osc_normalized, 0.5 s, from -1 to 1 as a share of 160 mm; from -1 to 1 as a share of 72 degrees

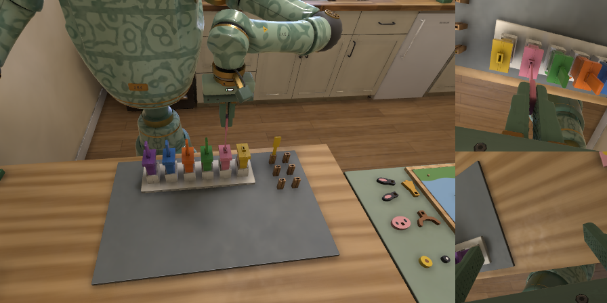R 427 -278 246, 30 37 -88, 0 -92 -39, 110. L 352 271 220, -1 0 -100, 12 -99 0, 6. Base. Camera 850 251 626, -69 4 -72, 1 100 4

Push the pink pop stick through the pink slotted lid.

[0.000, 0.000, 0.000, 0.000, 0.000, 0.000, -1.00, -0.001, 0.003, -0.044, 0.000, 0.000, 0.000, 0.99, 0.000, 0.000, 0.000]
